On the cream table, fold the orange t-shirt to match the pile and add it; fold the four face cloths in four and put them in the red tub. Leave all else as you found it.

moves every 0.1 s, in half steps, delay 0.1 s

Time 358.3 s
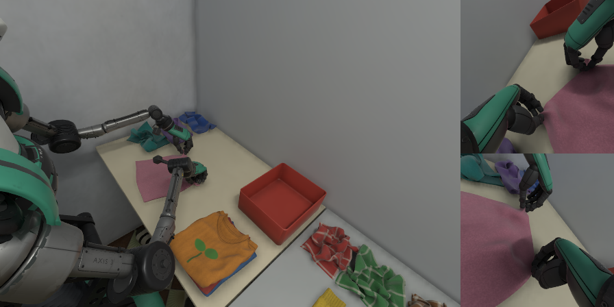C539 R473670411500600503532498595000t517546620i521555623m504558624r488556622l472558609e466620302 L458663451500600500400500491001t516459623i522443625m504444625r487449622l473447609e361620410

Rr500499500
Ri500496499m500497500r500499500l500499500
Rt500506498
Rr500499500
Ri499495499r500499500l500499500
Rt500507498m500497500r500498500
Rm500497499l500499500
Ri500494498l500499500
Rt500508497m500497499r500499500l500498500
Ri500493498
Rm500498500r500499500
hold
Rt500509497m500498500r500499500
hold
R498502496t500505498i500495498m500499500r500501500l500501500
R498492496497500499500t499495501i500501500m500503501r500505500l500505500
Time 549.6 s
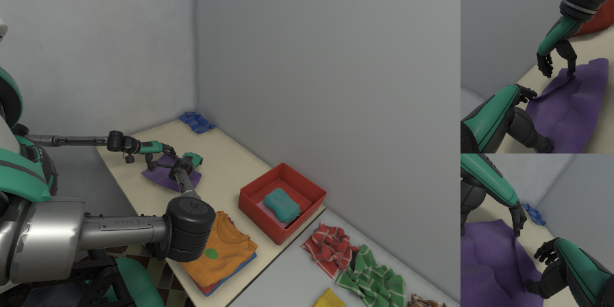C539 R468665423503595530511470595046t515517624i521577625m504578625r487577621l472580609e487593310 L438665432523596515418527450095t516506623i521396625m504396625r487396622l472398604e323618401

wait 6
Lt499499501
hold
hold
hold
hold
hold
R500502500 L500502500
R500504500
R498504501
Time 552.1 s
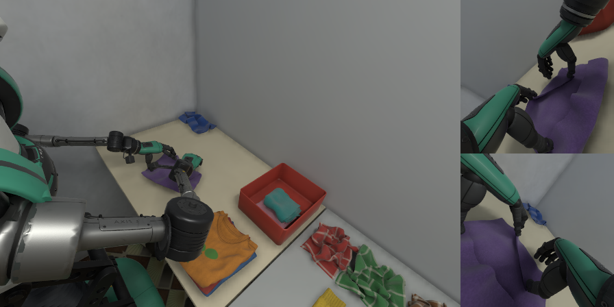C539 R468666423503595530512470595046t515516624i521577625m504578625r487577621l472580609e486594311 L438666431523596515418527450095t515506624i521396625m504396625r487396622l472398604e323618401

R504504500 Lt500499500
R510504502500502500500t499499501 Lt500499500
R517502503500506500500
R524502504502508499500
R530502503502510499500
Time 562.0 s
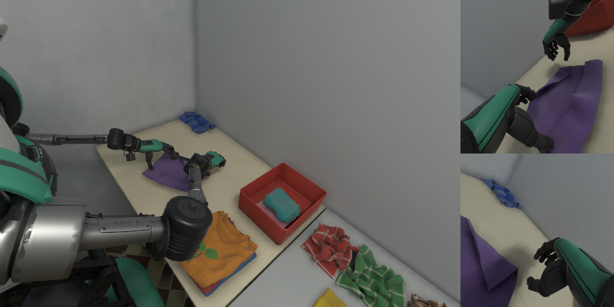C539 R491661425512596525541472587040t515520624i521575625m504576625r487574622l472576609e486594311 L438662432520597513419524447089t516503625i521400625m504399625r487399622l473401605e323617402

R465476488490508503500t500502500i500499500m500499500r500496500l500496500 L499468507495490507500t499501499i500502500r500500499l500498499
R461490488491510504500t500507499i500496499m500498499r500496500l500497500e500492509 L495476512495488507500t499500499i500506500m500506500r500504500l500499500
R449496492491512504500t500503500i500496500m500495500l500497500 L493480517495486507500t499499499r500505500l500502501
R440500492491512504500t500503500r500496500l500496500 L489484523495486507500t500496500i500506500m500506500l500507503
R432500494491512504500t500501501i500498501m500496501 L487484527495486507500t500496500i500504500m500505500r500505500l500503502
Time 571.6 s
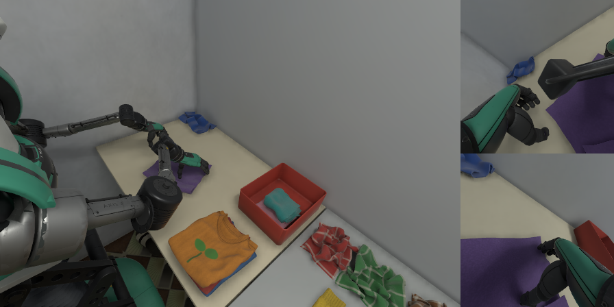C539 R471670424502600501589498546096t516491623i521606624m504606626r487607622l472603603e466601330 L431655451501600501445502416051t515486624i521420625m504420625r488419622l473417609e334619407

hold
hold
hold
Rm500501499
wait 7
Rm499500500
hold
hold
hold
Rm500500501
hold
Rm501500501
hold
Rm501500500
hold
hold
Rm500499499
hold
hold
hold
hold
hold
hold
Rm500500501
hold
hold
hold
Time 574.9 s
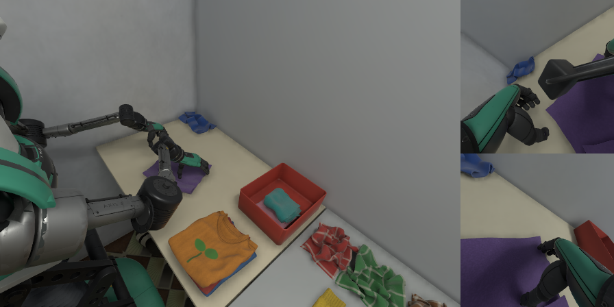C539 R471670424502600501589498546096t515491623i521606624m504606626r487607622l472603603e466601330 L431655451501600501445502416051t515486624i521420625m504420625r488419622l473417609e334619407

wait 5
Rm499500500
hold
hold
R503492501t499504501i500498501m500497500r500497500l500499500 L496498502
R505482502499498498500t499505501i500497501m500495499r500496500l500499501 L496496504
R506474504499496498500i500497501 L492494506500498500500
R504472504500496500500t500501502i500496501m500496500r500496500l500499501 L490492507
R501478502500496500500t500499501i500498500 L488494508
R500486500498496501500t500501500i500498500m500496500r500499500l500499500 L490494507
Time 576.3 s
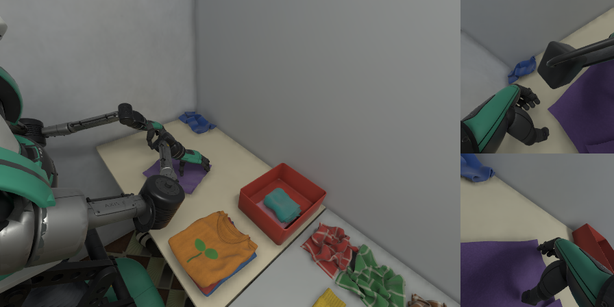C539 R473665425502600501588498548091t515495625i521601626m504601625r487602622l472601604e468600330 L429654452501600501446502416051t515486624i521420625m504420625r488419622l473417609e333618408

R497492499499496503500t500501500i500501500m500499500r500497500l500498501 L491496504501500502500
R495492498t500507501i500497501m500498500r500494500l499497501 L491496504
R492494497500496500500t500503500i500495500m500496500r500496500 L491496504
R491494496498496501500t500503499i500493499m500495500r500496500l500497501 L491496504
R491494496t500501499i500498499m500495500r500496500 L493496504
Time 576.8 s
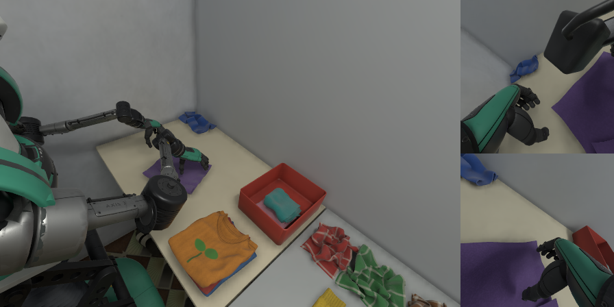C539 R471663424501600500586499551081t515500625i521596626m504596625r488596622l473593608e469600329 L427653454501600502446502416051t515486624i521420625m504420625r488419622l473417609e331617408

R489494496499498503500t500503500i500497500m500495501l500499501 L493496504
R488496495499498503500t500505500i500494500m500495500r500496500l499500500 L493496504
R488496495499498503500t500505500i500495500m500495500r500496500l499498500 L492496502
R488496495499498503500t500504500i500496500m500495500r500496500 L492496502
R487498496t500505500i500495500m500495500r500496500l500495500 L493496504
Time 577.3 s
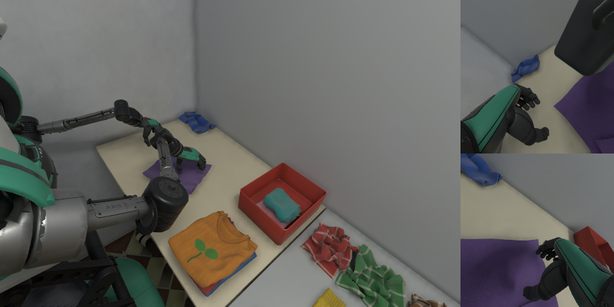C539 R469662423499600500585501553069t515505624i521589625m504588625r488590622l473589609e470600328 L425652454501600502446502416051t515486624i521420625m504420625r488419622l473417609e330616408

R486498494498498501500t500505500i500495500m500495500r500496500 L493496504
R488498495498498501500i500495500m500495500r500495500l500495500 L495496503
R488498495499498503500t500504500i500495500m500495500r500495500 L494496501
R489500496499498503500t500504500i500495500m500495500r500495500l500496500 L494498501
R491500496499496503500t500504500i500495500m500496500r500495500 L494498501
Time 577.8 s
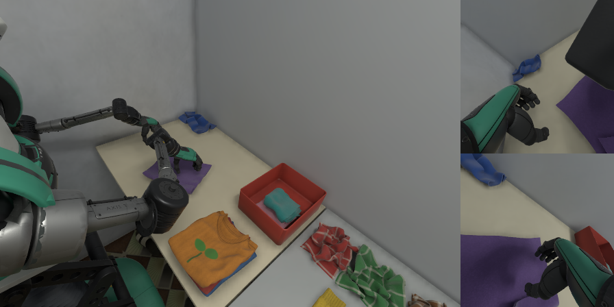C539 R465661422498600499584503554055t515511624i521582625m504581625r488583622l472582609e470600327 L423651455501600502446502416051t515486624i521420625m504420625r488419622l473417609e328616408

R491500496t500504500i500495500m500495500r500495500l500495500 L495496503
R491502496498498501500t500504500i500495500m500496500r500495500 L493496504
R489502496498498501500t500504500i500495500m500495500r500495500l500495500 L493496504
R489502496498496501500t500504500i500495500m500496500r500495500 L494496501
R489500496499496503500t500504500i500495500m500495500r500494500l500495500 L494496501
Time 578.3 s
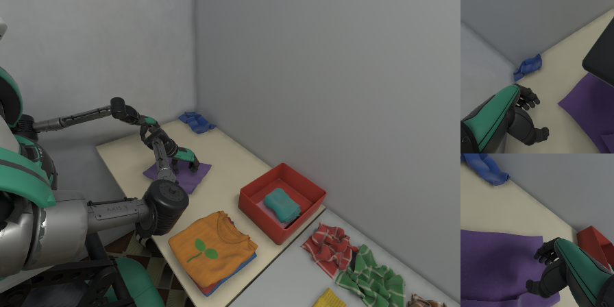C539 R463662421497600497583504556042t515517624i521574625m504573625r488575622l472576609e470601327 L421650456501600502446502416051t515486624i521420625m504420625r488419622l473417609e327615408

R489502496t500504500i500496500m500496500r500495500 L494496501
R489502496499498503500t500504500i500495500m500495500r500494500l500495500 L494496501
R489504496t500505500 L496496500
R489502496498498501500t500505500i500496500m500496500r500496500l500496500 L496498500
R490504498498498501500t500505500i500497500e502496504 L496498502
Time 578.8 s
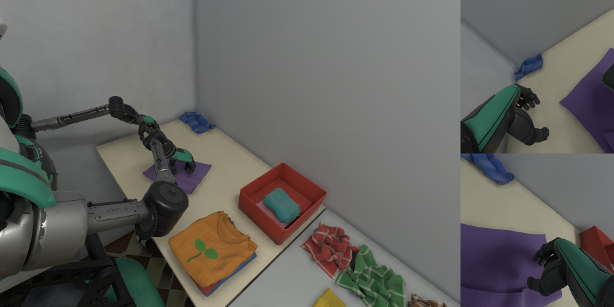C539 R460663420495600497581506558029t515523624i521567625m504567625r488567622l472569609e470602326 L420650456501600502446502416051t515486624i521420625m504420625r488419622l473417609e325614408

R492504497t500505500i500497500m500497500r500497500l500497500 L496498502
R494504496499500503500t500503500i500499500m500499500 L496498502
R491504496t500505499i500497499m500498499l500498500
R492506497t500502500i500498500m500499500
R493510499498498501500t500503499i500498500m500499500r500499500
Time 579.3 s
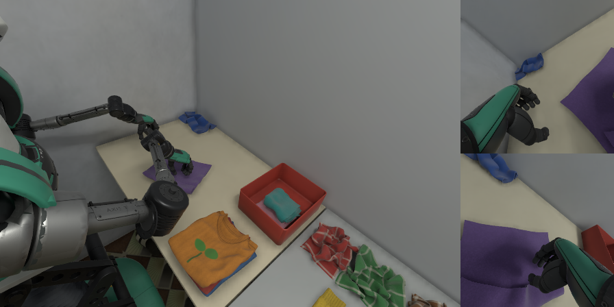C539 R458664419494600495581508558019t515530624i521563625m504563625r488564622l472566609e470602327 L419649456501600502446502416051t515486624i521420625m504420625r488419622l473417609e325614408

R495516498t501508498i500496499m500498500
R495518498499500503500t500501500i500499500m500499500 L500498500
R496518497t500506499i500497499m500498499
R497514499499500503500t499497501i500502500m500501500
R497508499i500502500
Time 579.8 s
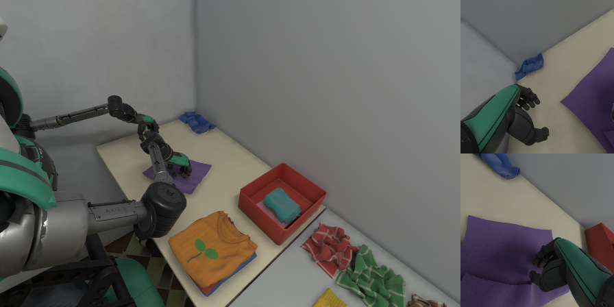C539 R457668419492600494581510558011t515535623i521560625m504561625r488563622l472565609e469603327 L419649457501600502446502416051t515486624i521420625m504420625r488419622l473417609e325614408

Rm500501501
Ri500501501
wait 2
R502502499
R503506496
R502508495
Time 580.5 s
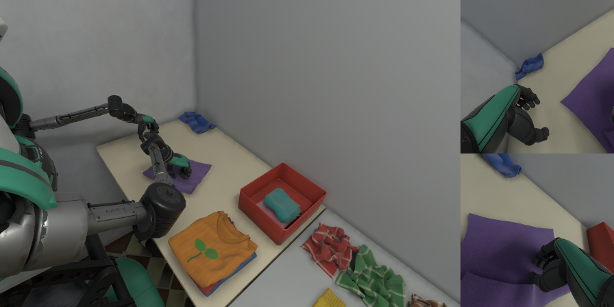C539 R457669419492599494580510559015t515532624i521562626m504562626r488563622l472565609e468603327 L419649457501600502446502416051t515486624i521420625m504420625r488419622l473417609e325614408

R502508495499500498500
R502508495
R502506495
R503504496500500500500
hold
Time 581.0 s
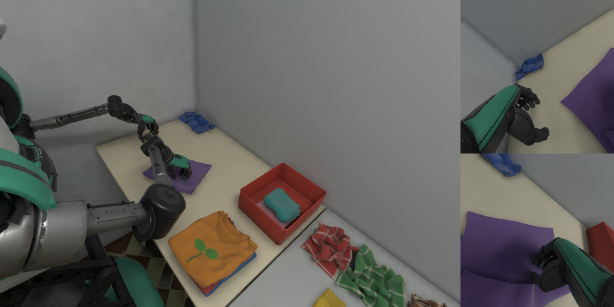C539 R457669418493600494580509559015t515532624i521561625m504562625r488563622l472565609e469604326 L419649456501600502446502416051t515486624i521420625m504420625r488419622l473417609e325614408

hold
Ri501502500m500502500
R501502497 L500500500
Rm500502501
Ri500502501
Rr500498500l500498500
Rt501505499i499499500m500499500r500495500l500495500
Rt501507498i499498499l500495500
R501504497t501504499i500499499m500500499r500499500l500498500
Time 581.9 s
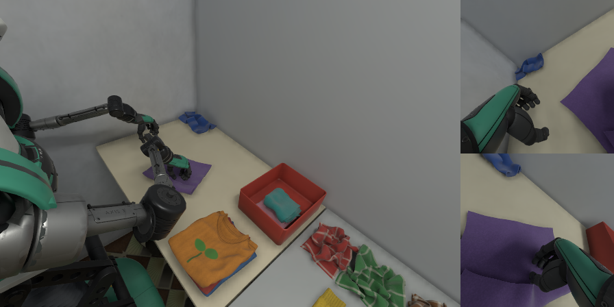C539 R457669418493600494580509559013t515534624i521561625m504562625r488560622l472562609e469604326 L419649456501600502446502416051t515486624i521420625m504420625r488419622l473417609e325614408

R498502496t500496501i500502500m500502500r500504500l500504500
R496502496501500497500t499490502i500506501m500505501r500508500l500508500
R496502496
R496502496t500492501i500508501m500507501r500507500l501506500
R496502496502500499500t500497500i500506501m500505501r500502500l501502500
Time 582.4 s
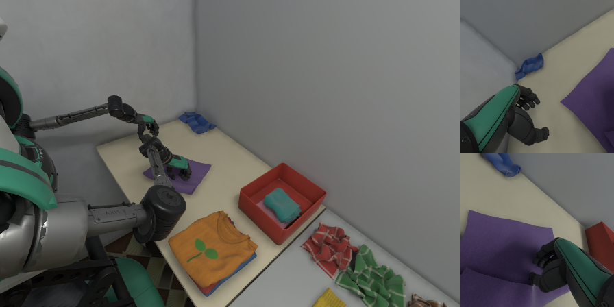C539 R456669417494600495580508559021t515529624i521564625m504565625r488566622l472568609e469604325 L419649456501600502446502416051t515486624i521420625m504420625r488419622l473417609e325614408

R496502496t500495500i500510501m500509501r500505500l500505500
R497504495t500499500i501506501m500505501r500501500l500502500
R498504496499500498500t500495500i501510500m500509500r500505500l500505500
R496504497t500497500i501507500m500506500r500502500l500502500
R496502496502500499500t500494500i500510500m500509500r500505500l500505500
